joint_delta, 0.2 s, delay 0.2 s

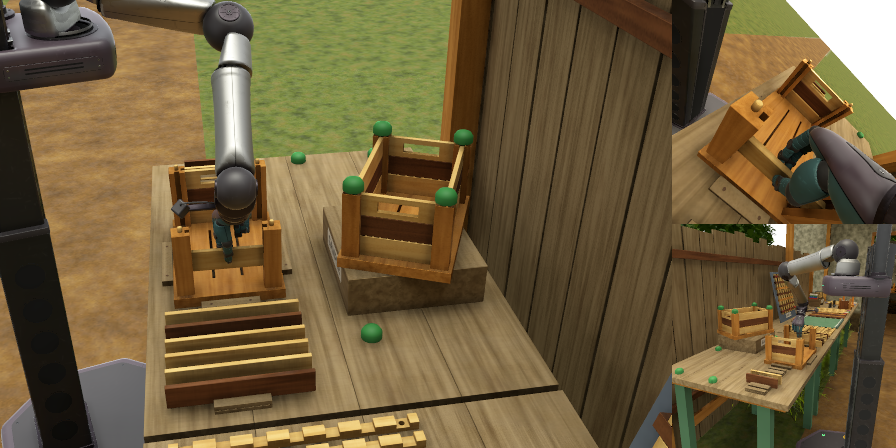R joints 30 104 -56 72 -90 -90 -9, 277 -325 105, 3 -1 -100, 13 99 0, 5, tips 16 35 124, 23 56 125, 7 54 124, -10 43 56, -22 42 50. Torso joints 994. Base. Camera -93 -1647 977, 36 78 -51, 91 -42 1

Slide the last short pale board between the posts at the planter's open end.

R530551520431521535508495t499519493i499493497m498490495r500499500l500500500 B500500500
